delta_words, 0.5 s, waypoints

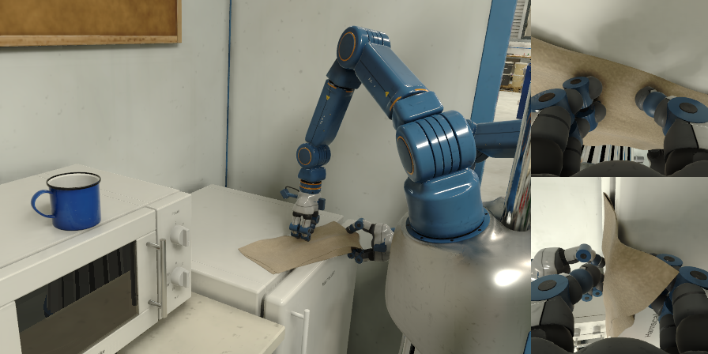R 281 579 1246, -88 15 45, 14 99 -7, 37, tips 0 -30 116, 15 30 117, -15 29 117. L 142 551 1238, -2 100 -3, 49 3 87, 30, tips 0 27 116, 15 -26 118, -15 -25 117. Camera 1426, 1 31 95, 100 -5 0

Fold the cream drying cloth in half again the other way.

R right 3 up 11 near 1 tipaway 0 close 3t500501500i500498501m500499500 L right 0 tipaway 0 open 1t500501500i500500499m500500500
